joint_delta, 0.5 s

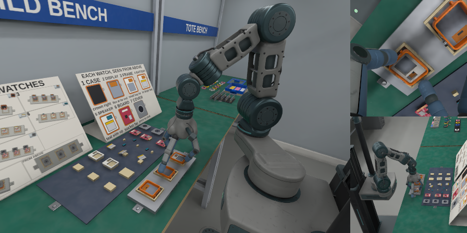R joints 57 -90 2 138 0 40 36, 368 1 840, 0 0 -100, 100 -5 0, 51, tips 0 -35 157, 119 0 142, 0 35 158, -121 0 141. Torso joints 524. Base. Camera 161 519 1253, 38 -82 -42, -88 -46 9

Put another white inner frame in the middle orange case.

R463531510431500559505501i505500496m500500500r497500498
